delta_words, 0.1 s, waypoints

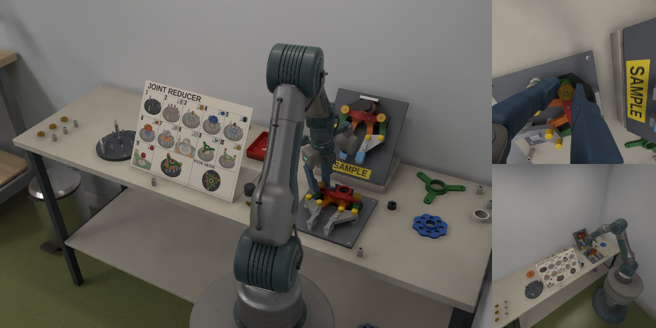R 191 1002 1260, 8 100 4, 88 -9 47, 26. Base. Camera 1911, -3 59 81, 100 5 0

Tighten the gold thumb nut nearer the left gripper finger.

R right 1 near 2 cw 12 close 26 B500499500
